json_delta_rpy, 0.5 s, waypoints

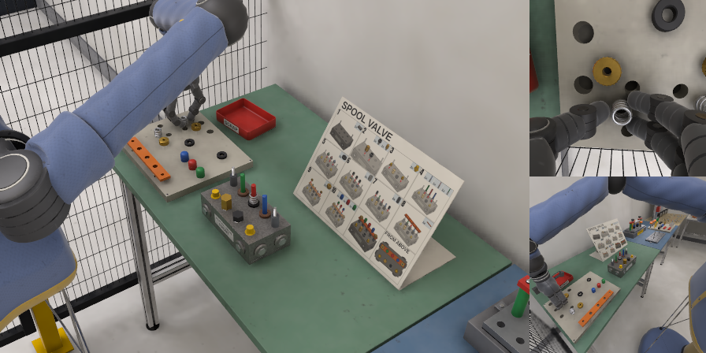R 748 258 23, 0 0 -100, -99 12 0, 18, tips 0 -20 176, 15 20 178, -15 21 178. Base. Camera -191 -1191 1174, 51 59 -63, 75 -66 0

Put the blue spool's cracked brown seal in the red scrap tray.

{"arm": {"position": {"x": 0.4, "y": 0.3, "z": 10.9}, "grip": 0.16, "thumb": {"thumb_x": 0.0, "thumb_y": -4.1, "thumb_z": 0.1}, "index": {"index_x": 0.0, "index_y": 3.1, "index_z": 0.1}, "middle": {"middle_x": 0.0, "middle_y": 2.1, "middle_z": -0.9}}}
